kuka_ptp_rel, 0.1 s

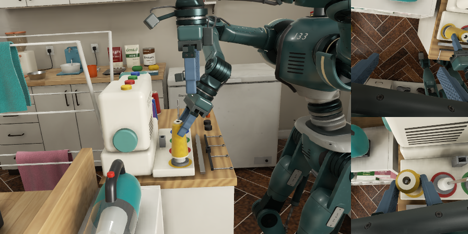R joints 104 -7 -110 82 -109 70 95, 513 117 140, 57 2 -82, 4 -100 0, 40. L joints 133 43 -121 78 -61 97 -167, 501 306 328, 0 0 -100, -26 -97 0, 110. Torso joints 440. Base. Camera 618 960 480, -10 -94 -33, -99 13 -5

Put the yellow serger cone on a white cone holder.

R: PTP_REL {A1 -0.43, A2 -0.11, A3 -0.35, A4 -0.02, A5 -0.45, A6 -0.25, A7 0.36}
R: GRIP(35.2)
